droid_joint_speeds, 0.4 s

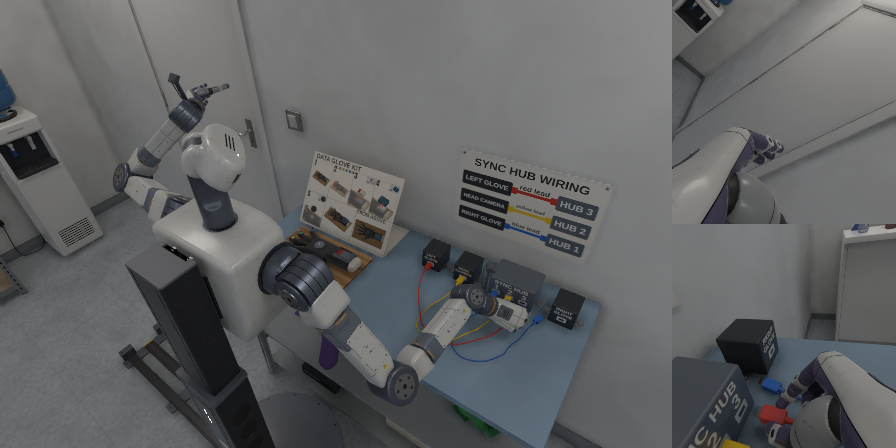R joints 7 32 6 88 -9 -61 109, 578 -563 40, 68 -2 -73, -4 -100 0, 7, tips 16 30 124, 16 59 126, 6 45 63, -10 42 56, -22 42 51. L joints 48 83 2 135 36 -99 152, 443 462 615, 100 1 3, 0 -98 18, 96, tips 15 12 123, 21 -106 124, 4 -106 125, -13 -107 122, -28 -104 102. Torso joints 722. Base. Camera -348 -708 1068, 59 53 -62, 61 -79 -9

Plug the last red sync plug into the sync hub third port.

[0.07, -0.02, -0.03, -0.08, -0.02, 0.02, -0.01, 1.00, 0.000, 0.000, 0.000, 0.000, 0.000, 0.000, 0.000, 0.000, 0.000, 0.000, 0.000, 0.000, 0.000, 0.000, 0.000, 0.02, 0.00, -0.02, 0.00, 0.00, 0.00, 0.00, 0.00, 0.000, 0.000, 0.000, 0.000, 0.000, 0.000, 0.000, 0.000, 0.000, 0.000, 0.000, 0.000, 0.000, 0.000, 0.000, 0.000, 0.000, 0.000, 0.000]
